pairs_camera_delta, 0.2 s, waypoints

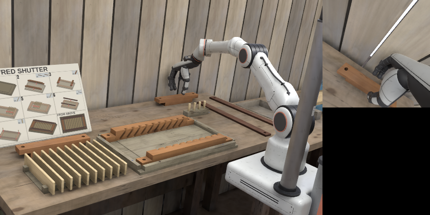R 93 -100 2276, -12 94 32, -63 -32 71, 59, tips 21 27 177, 34 106 178, 9 107 178, -14 57 94, -30 56 85. Base. Camera 725, 11 -94 -33

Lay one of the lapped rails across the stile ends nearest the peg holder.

position x=-1 y=+7 z=+3 grip=-1 thumb thumb_x=+0 thumb_y=+0 thumb_z=+0 ring ring_x=+0 ring_y=+0 ring_z=+0 little little_x=+1 little_y=+0 little_z=+0 | base forward=+0 left=+0 turn_left=+0.0
